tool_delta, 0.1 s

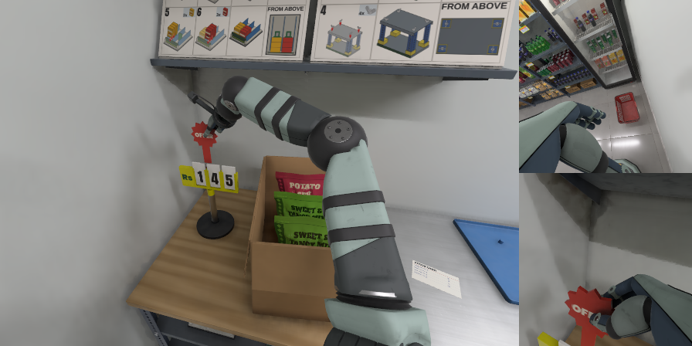R -161 275 650, -62 77 17, 23 -3 97, 0, tips 13 32 104, 20 45 105, 6 45 105, -9 36 47. L -432 116 -336, -30 93 21, -29 -30 91, 81, tips 13 10 103, 18 -89 104, 3 -89 105, -11 -90 102. Base. Head -47 33. Camera 1575, 0 54 84, 100 0 0

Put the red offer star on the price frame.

R497499505500500500499t501510497i499495498m499495497r500500500 L500500500 B500500500
